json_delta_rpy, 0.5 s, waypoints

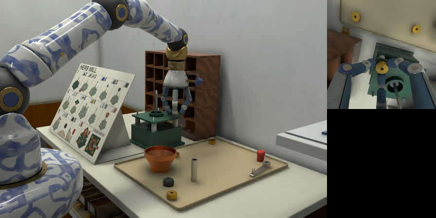R 641 160 941, 0 -1 -100, -98 20 0, 30, tips 0 -23 147, 20 11 146, -20 11 147. Base. Camera -52 -717 1219, 57 79 -23, 81 -59 1

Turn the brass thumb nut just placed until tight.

{"arm": {"position": {"x": 0.2, "y": 0.1, "z": -0.2}, "rotation": {"roll": 0.0, "pitch": 0.0, "yaw": -19.4}, "grip": 0.06, "thumb": {"thumb_x": 0.0, "thumb_y": 5.4, "thumb_z": -1.0}, "index": {"index_x": -2.8, "index_y": -1.6, "index_z": -0.2}, "middle": {"middle_x": 5.0, "middle_y": -3.0, "middle_z": 0.0}}, "base": {"forward": 0.0, "left": 0.2, "turn_left": 0.0}}
